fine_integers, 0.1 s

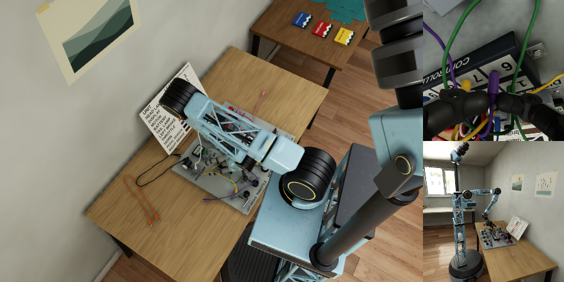R 387 -256 78, 34 -37 -87, 73 68 0, 5, tips 0 -16 158, 30 125 157, 0 12 161, -30 124 157. Base. Camera 167 583 1657, 19 -49 -85, -93 -38 0
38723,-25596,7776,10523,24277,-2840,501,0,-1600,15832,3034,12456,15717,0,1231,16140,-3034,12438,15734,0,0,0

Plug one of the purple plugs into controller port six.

38795,-25524,7412,10522,24278,-2841,0,0,-45,14881,3034,11614,16354,0,-1265,14391,-3034,11602,16366,-4,-2,2
